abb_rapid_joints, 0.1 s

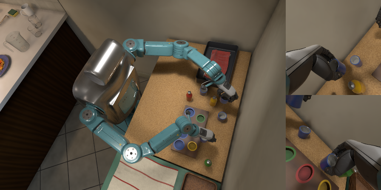R joints 95 18 -81 77 51 -70 54, 670 -58 902, 3 0 -100, 99 15 3, 42, tips 15 16 124, 21 74 125, 4 72 125. L joints 89 27 -57 73 51 -77 28, 702 184 957, 3 0 -100, -99 15 -3, 42, tips 16 -17 124, 22 -74 125, 4 -74 125. Torso joints 212. Base. Camera 667 -333 1984, -36 31 -88, 88 43 -21
T_ROB_R: MoveAbsJ [94.9,18.3,-81.3,76.8,51.1,-69.9,53.5], vmax, fine, tool0;
T_ROB_R: g_MoveTo 41.9;
T_ROB_R: Set_thumb [15.0,16.3,124.4];
T_ROB_R: Set_index [20.9,73.8,125.2];
T_ROB_R: Set_middle [3.6,72.5,125.1];
T_ROB_L: MoveAbsJ [88.8,27.1,-56.9,72.7,50.7,-77.2,28.3], vmax, fine, tool0;
T_ROB_L: g_MoveTo 42.0;
T_ROB_L: Set_thumb [15.5,-17.2,124.3];
T_ROB_L: Set_index [21.7,-74.0,125.5];
T_ROB_L: Set_middle [3.7,-74.3,125.3];
Set_torso [212.4];
Set_base [0.0,0.0,0.0];

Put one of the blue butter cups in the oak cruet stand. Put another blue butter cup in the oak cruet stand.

T_ROB_R: MoveAbsJ [94.6,21.7,-80.9,82.9,51.0,-72.2,55.9], vmax, fine, tool0;
T_ROB_R: g_MoveTo 27.2;
T_ROB_R: Set_thumb [16.1,30.2,122.4];
T_ROB_R: Set_index [20.4,64.8,123.4];
T_ROB_R: Set_middle [4.2,67.6,124.5];
T_ROB_L: MoveAbsJ [88.9,26.5,-57.7,78.5,50.3,-80.3,32.6], vmax, fine, tool0;
T_ROB_L: g_MoveTo 27.0;
T_ROB_L: Set_thumb [15.5,-29.6,122.6];
T_ROB_L: Set_index [21.3,-65.6,124.2];
T_ROB_L: Set_middle [4.0,-69.1,124.2];
